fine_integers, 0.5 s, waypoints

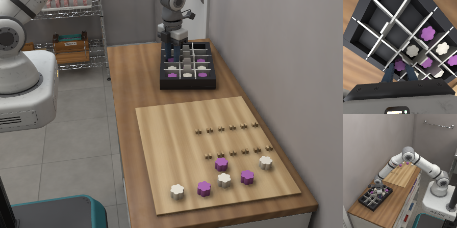R 579 219 50, -1 1 -100, 55 -83 -1, 31. Base. Camera 325 -1080 723, 15 80 -57, 98 -19 -1
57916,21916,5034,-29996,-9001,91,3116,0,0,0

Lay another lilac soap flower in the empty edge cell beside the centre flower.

57806,22038,4872,-30038,-8983,14,2667,17,0,0
